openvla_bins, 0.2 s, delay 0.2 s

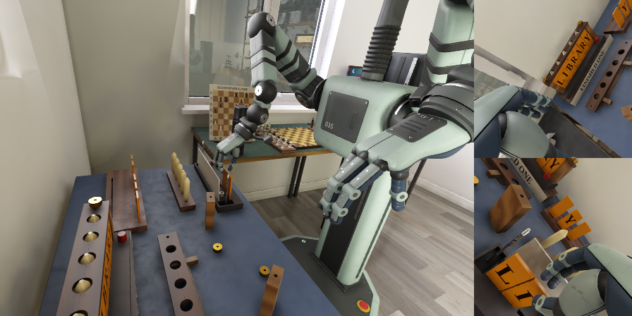R -36 34 776, -12 90 42, -88 10 -46, 17, tips 12 25 104, 20 54 105, 5 54 105, -8 34 55. L 153 56 288, -11 91 41, 98 3 20, 81, tips 13 10 103, 18 -89 104, 3 -89 105, -11 -90 102. Base. Camera 463, 10 -91 -41

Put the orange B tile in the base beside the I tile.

94 120 123 126 130 128 55 128 128 128 128 128 128 128 128 128 128 128 128 128 128 128 128 128 128 255 128 128 128 128 128 128 128 128 128 128 128 128 128 128 128
